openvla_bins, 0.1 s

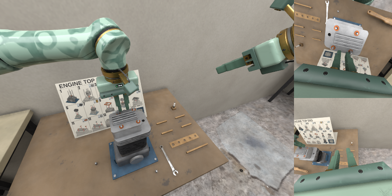R 236 -92 334, -40 13 91, 82 -39 41, 22. L -84 30 387, 0 74 67, -94 24 -26, 14. Base. Head 0 41. Camera 565, 0 -75 -66

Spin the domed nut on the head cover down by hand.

128 128 128 128 128 128 51 128 125 131 128 128 128 35 128 128 128 128 128
